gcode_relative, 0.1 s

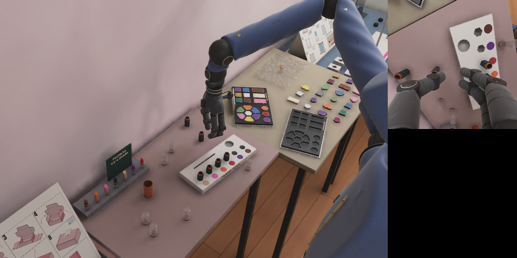R 708 -288 99, -3 4 -100, -85 52 4, 29, tips 0 -26 177, 15 25 178, -15 25 178. Camera 105 819 1211, 39 -64 -66, -83 -56 4

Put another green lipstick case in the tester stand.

G91 G1 X12.6 Y-5.0 Z-2.7 A0.1 B-0.1 C1.4 S28.8
